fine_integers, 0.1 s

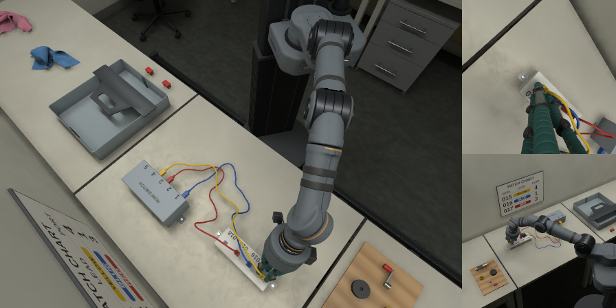R 730 -318 64, 20 -29 -94, 53 -77 35, 18. Base. Camera 778 -408 899, -47 8 -88, 21 98 -2
73049,-31811,6442,26666,8344,1487,1776,0,0,0

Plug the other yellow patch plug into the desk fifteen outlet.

73049,-31812,5042,26730,8386,1431,887,-13,-9,0
